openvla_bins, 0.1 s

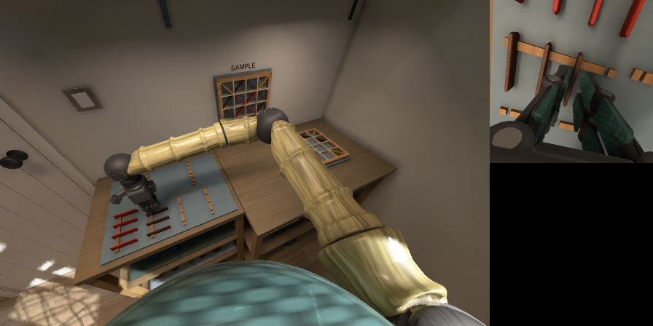R -374 177 661, 0 71 70, -42 -64 65, 17. Base. Camera 1457, 0 -71 -70

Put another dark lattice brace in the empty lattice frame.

128 128 128 128 128 128 39 128 128 128
